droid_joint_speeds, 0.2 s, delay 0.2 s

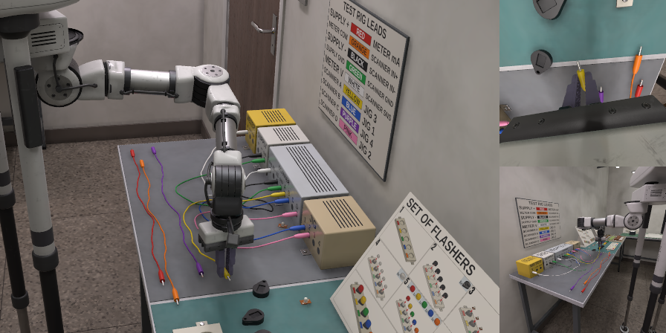R joints 18 86 101 103 -84 -79 -20, 412 -468 56, -1 -1 -100, -98 21 0, 10. Torso joints 676. Base. Camera -253 -1430 946, 53 71 -47, 82 -58 5

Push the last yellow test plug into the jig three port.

[-0.13, 0.01, -0.09, -0.13, -0.08, -0.11, -0.42, 1.00, 0.000, 0.000, 0.000, 0.00]
